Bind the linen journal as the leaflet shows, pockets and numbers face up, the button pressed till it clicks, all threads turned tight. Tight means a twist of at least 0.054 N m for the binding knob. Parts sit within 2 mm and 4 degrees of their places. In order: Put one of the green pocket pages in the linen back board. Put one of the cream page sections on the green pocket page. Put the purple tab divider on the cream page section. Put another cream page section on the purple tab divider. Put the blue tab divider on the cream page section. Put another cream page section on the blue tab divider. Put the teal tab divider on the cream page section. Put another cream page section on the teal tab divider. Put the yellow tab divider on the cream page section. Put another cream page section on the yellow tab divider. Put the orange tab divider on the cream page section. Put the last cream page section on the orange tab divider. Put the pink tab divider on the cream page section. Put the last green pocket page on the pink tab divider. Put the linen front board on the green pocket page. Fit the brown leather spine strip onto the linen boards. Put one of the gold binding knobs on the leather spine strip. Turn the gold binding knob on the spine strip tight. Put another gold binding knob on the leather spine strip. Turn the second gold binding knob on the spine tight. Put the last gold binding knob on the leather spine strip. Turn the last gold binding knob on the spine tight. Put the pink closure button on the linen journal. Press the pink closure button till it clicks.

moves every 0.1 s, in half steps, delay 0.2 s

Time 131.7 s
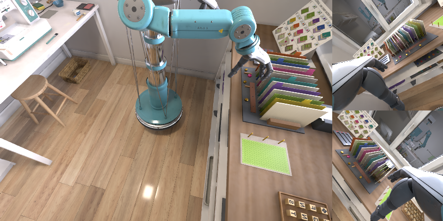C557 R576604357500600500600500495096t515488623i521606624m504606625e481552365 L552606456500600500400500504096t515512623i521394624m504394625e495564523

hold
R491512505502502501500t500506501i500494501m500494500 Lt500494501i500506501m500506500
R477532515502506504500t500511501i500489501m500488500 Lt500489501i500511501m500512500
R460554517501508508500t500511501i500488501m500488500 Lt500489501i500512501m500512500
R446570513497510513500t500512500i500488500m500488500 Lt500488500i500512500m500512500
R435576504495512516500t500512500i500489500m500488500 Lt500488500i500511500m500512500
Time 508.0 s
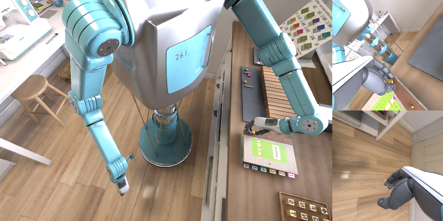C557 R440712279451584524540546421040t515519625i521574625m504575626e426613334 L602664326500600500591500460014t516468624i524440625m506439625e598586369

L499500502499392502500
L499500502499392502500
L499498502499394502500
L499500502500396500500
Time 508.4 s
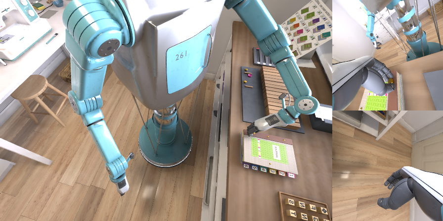C557 R440712279451584524540546421040t515519625i521574625m504575626e426613335 L602664326501600501589499546015t516468624i524439625m506437625e608593398

L497500500500398500500i500499500e489518586
L496500499497398500500e456546575
L496500499497398500500i500499500e428566560
L498500499497398500500t500501500i500499500m500499500
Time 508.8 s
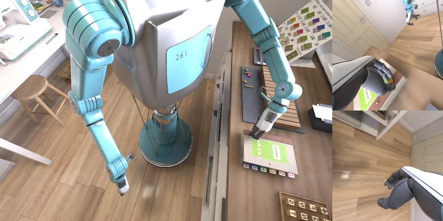C557 R440712279451584524540546421040t515519625i521574625m504575626e426613335 L601664327500600502532498595016t516468624i524438625m506437625e605599417

L501500498498396499500
L501500498500394497500e388570491
L500500500500392497500
L499502502500390497500
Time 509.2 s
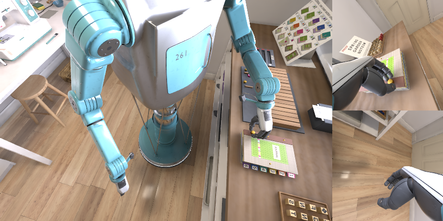C557 R440712279451584524540546421040t515519625i521574625m504575626e426613335 L601664326499600500458499591017t516469624i524437625m506436625e585613421

L498500499500410497500e422528444
L497500500503454497500t499501500
L500500500
hold
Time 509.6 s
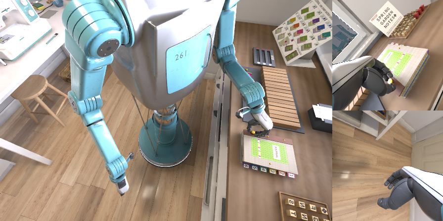C557 R439712279451584524540546421040t515519625i521574625m504575626e426613335 L601664326499600499414500551018t516469624i524437625m506436625e569620413

L498502499500500500500
hold
L500500500
L500500500500498500500t500496500i500505500m500505500
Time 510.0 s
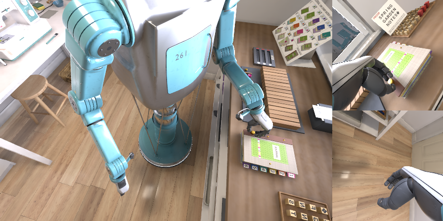C557 R440712279451584524540546421040t515519625i521574625m504575626e426613335 L601664326500600500413500550018t515470624i524437625m506436625e569620411

L500500500500494500500
L500500500500494500500i500505500m500505500
Lt500501500i500505500m500500499
L499500502500520500500t500498500i499501500m500502499
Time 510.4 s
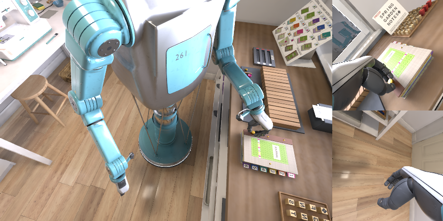C557 R440712279451584524540546421040t515519625i521574625m504575626e426613335 L601664326500600500412500547013t515468624i524441625m506439626e568620411

L499502502500564500500t501493498i499502499m500504498
L499502502500596500500t501491497i498504498m500506498
L502500501500606500500t501491497i499505498
L500500500502606501500t500492498
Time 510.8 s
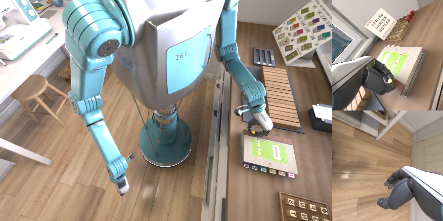C557 R440712279451584524540546421040t515519625i521574625m504575626e426613335 L601664326500600500430500572011t515466624i524441626m506440625e573619415

L500500500500604503500
L502500501500602503500
L503500503499600502500i499503499
L504500501499598502500
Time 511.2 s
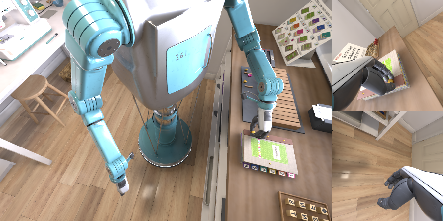C557 R440712279451584524540546421040t515519625i521574625m504575626e426613334 L601664326501600501510499599010t515467624i524443625m506440625e600603420

L504500501500600503500
L503500500502606501500
L501500498500608500500
L501500498500608500500
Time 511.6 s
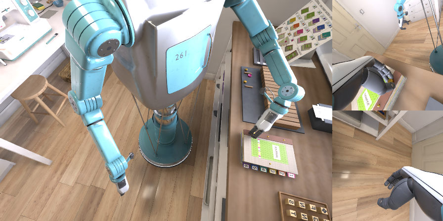C557 R440712279451584524540546421040t515519625i521574625m504575626e426613335 L602664327501600500576499565010t516466624i524442625m506440625e607596406

L500500497502608501500
L500500497502608501500
L500498497500608500500e461458380
L500498497501598498500t499494498i500503499m500504498
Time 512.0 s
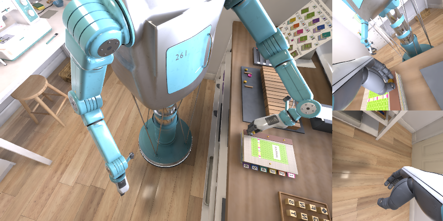C557 R440712280451584524540546421040t515519625i521574625m504575626e426613335 L602664326500600500600500501010t516466624i524442625m506440625e605593388

L500498497501564498500t500498500i500501500m500501500
L500498497501518498500t500501500i500499500m500499500
L498500499501460498500t500501500i499498500m500498500
L500500500501416498500t500502500i499498500m500498500
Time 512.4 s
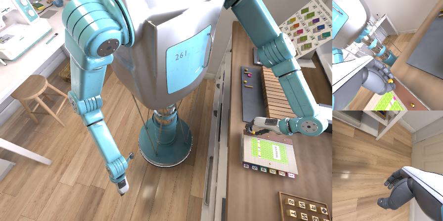C557 R440712279451584524540546421040t515519625i521574625m504575626e426613334 L602664326500600500585500448012t516467624i524441626m506440625e597586368

L502500501500396500500m500498500e552528610
L500500503499392502500i500499500
L500500503499392502500m500499500
L500500500500394500500i500499500m500499500
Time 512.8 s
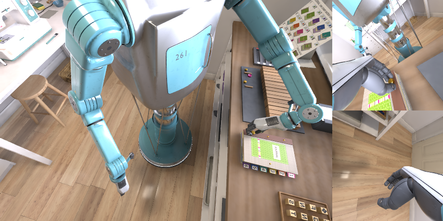C557 R440712279451584524540546421040t515519625i521574625m504575626e426613334 L602664326501600500600499506016t516469624i523439626m506438625e604590382

L499500502500394500500t499500500i500499500
L499500502497394500500
L497500500497398500500i500499500e477528582
L497500500497404500500
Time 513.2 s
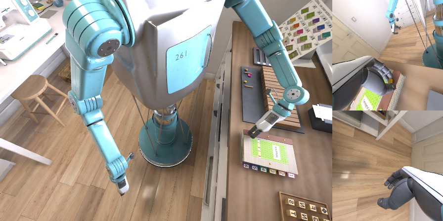C557 R440712279451584524540546421040t515519625i521574625m504575626e426613335 L602664327501600502566498576017t516469624i524438626m506437625e608595406

L497500500498406499500e449544546
L497500497498406499500
L498502496498400499500
L501500498498394499500
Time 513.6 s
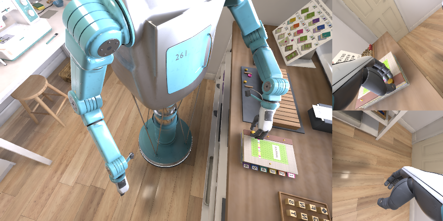C557 R440712279451584524540546421040t515519625i521574625m504575626e426613335 L601664327499600501500499600018t515469624i524437626m506437625e601602420

L501500498500392497500
L500502500503392497500t500499500i500501500m500501500
L499502502503416497500t500495500i500506500m500505500
L499500502501456498500m500505500
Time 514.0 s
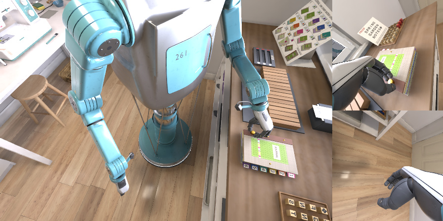C557 R440712279451584524540546421040t515519625i521574625m504575626e426613334 L601664326499600499429500571018t515469624i524437626m506437625e581615419

L500500500501486498500t500495500i500506500m500503500
Lt500497499i500502499m500502499
L500502500501528498500t500493497i499503498m500503498
L500502500501572498500t501489496i499505497m500505497e570476550
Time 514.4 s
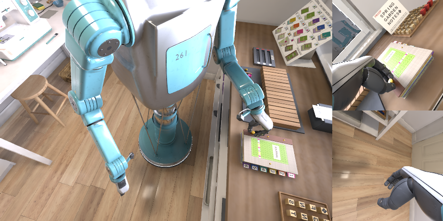C557 R440712279451584524540546421040t515519625i521574625m504575626e426613334 L601664326499600500412500547012t515467625i524441626m507439626e570619411

L500502500500600500500i499505498
L499500502499608502500
L499500502499606502500
L500500500500604503500
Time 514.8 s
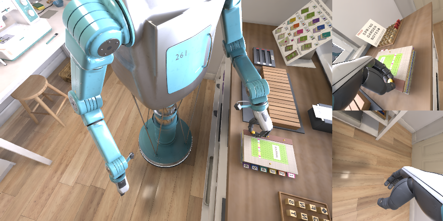C557 R440712280451584524540546421040t515519625i521574625m504575626e426613334 L601664326501600500458500591010t516466624i524442625m507440625e588611421

L502500501500600503500
L502500501500596503500
L503500500500594500500
L503500500500598500500
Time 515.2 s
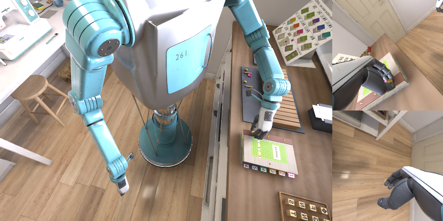C557 R440712279451584524540546421040t515519625i521574625m504575626e426613334 L601664327500600501522499597010t516466624i524442625m507440625e603600420

L501500498500602503500
L501500498500604503500
L500500497500606500500
L500500497500608500500
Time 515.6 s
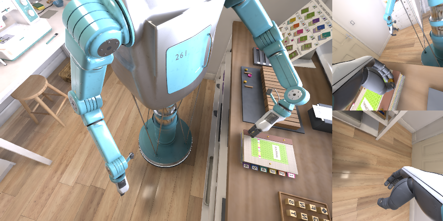C557 R440712279451584524540546421040t515519625i521574625m504575626e426613335 L602664327500600500587500549010t516465624i524441625m507440625e608594400

L500500497503608500500
L498500499503608500500
L498498499501598498500t499493498i499503499m500503499
L498498499501564498500t500498500i500501500m500501500
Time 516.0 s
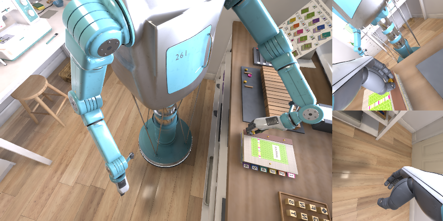C557 R440712279451584524540546421040t515519625i521574625m504575626e426613335 L602664326500600499598500481010t517465624i524441625m507440625e603590381

L498498499501518498500t500501500i500499500m500499500e491488477
L498500499501460498500t500501500i500499500m500499500
L500500500501416498500t500502500i500498500m500498500
L500500503500396500500
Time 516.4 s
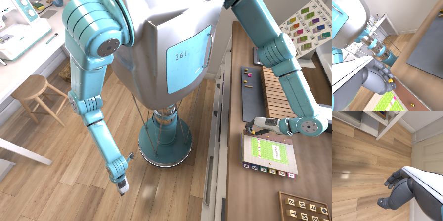C557 R439712279451584524540546421040t515519625i521574625m504575626e426613334 L602664326500600499587500452013t517467624i524440626m507439625e597586368

L500500503500392500500e543528621
L499500502499392502500
L499500502499394502500t499500500i500499500
L500500503499394502500
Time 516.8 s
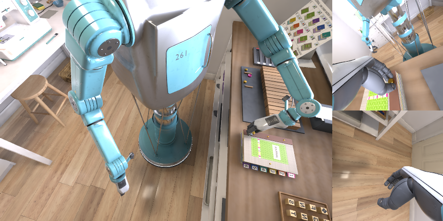C557 R440712279451584524540546421040t515519625i521574625m504575626e426613334 L602664326501600501594499535016t517469624i524438626m507437625e608592395

L499502502499396502500t499501500
L497500500497400500500e481524580
L496500499497404500500e448552566
L496500499498402499500e427566551
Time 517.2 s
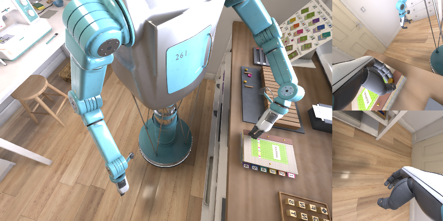C557 R440712279451584524540546421040t515519625i521574625m504575626e426613334 L602664327500600501543499590017t516469625i524438626m507437625e607596415

L498500499500398497500
L501500498500394497500
L503500500498392499500
L503500500500392497500
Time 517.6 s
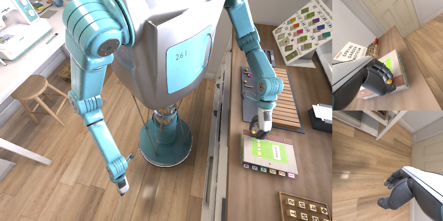C557 R440712279451584524540546421040t515519625i521574625m504575626e426613334 L601664326499600501470499596018t516470625i524437626m507437625e590610421

L502502501503392497500
L500500500503422497500e430526450
L500500500500466497500i499499500
hold
